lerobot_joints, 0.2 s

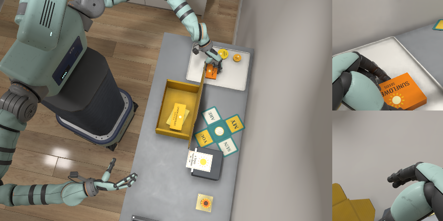R joints 13 82 -8 114 8 18 136, 507 -262 236, 19 97 -13, 95 -15 27, 81, tips 13 -10 103, 18 89 104, 3 90 105. L joints 55 72 -57 87 79 -32 70, 625 322 16, 16 -52 -84, -96 -29 0, 32, tips 13 -7 105, 12 -66 106, 5 -37 62. Torso joints 197. Base. Camera 681 -267 1280, -12 24 -96, 89 45 0
{"right_j1.pos": 12.8, "right_j2.pos": 81.6, "right_j3.pos": -8.3, "right_j4.pos": 114.5, "right_j5.pos": 7.6, "right_j6.pos": 17.5, "right_j7.pos": 136.0, "right_grip.pos": 100, "right_thumb_x.pos": 12.6, "right_thumb_y.pos": -10.4, "right_thumb_z.pos": 103.3, "right_index_x.pos": 17.8, "right_index_y.pos": 89.0, "right_index_z.pos": 104.3, "right_middle_x.pos": 3.4, "right_middle_y.pos": 89.6, "right_middle_z.pos": 105.3, "left_j1.pos": 54.6, "left_j2.pos": 72.5, "left_j3.pos": -56.9, "left_j4.pos": 86.9, "left_j5.pos": 79.0, "left_j6.pos": -31.7, "left_j7.pos": 69.5, "left_grip.pos": 40, "left_thumb_x.pos": 12.7, "left_thumb_y.pos": -6.6, "left_thumb_z.pos": 104.8, "left_index_x.pos": 12.5, "left_index_y.pos": -65.9, "left_index_z.pos": 105.6, "left_middle_x.pos": 5.4, "left_middle_y.pos": -37.0, "left_middle_z.pos": 62.1, "t1.pos": 197.3, "forward.pos": 0.0, "left.pos": 0.0, "turn_left.pos": 0.0}

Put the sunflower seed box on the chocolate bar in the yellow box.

{"right_j1.pos": 12.8, "right_j2.pos": 81.6, "right_j3.pos": -8.2, "right_j4.pos": 114.5, "right_j5.pos": 7.6, "right_j6.pos": 17.6, "right_j7.pos": 136.0, "right_grip.pos": 100, "right_thumb_x.pos": 12.6, "right_thumb_y.pos": -10.3, "right_thumb_z.pos": 103.3, "right_index_x.pos": 17.8, "right_index_y.pos": 89.0, "right_index_z.pos": 104.3, "right_middle_x.pos": 3.4, "right_middle_y.pos": 89.6, "right_middle_z.pos": 105.3, "left_j1.pos": 55.6, "left_j2.pos": 73.9, "left_j3.pos": -56.4, "left_j4.pos": 88.3, "left_j5.pos": 80.4, "left_j6.pos": -33.3, "left_j7.pos": 70.2, "left_grip.pos": 20, "left_thumb_x.pos": 13.7, "left_thumb_y.pos": -14.5, "left_thumb_z.pos": 104.8, "left_index_x.pos": 13.5, "left_index_y.pos": -58.6, "left_index_z.pos": 104.5, "left_middle_x.pos": 5.4, "left_middle_y.pos": -36.9, "left_middle_z.pos": 59.6, "t1.pos": 197.3, "forward.pos": -0.1, "left.pos": 0.1, "turn_left.pos": 0.0}
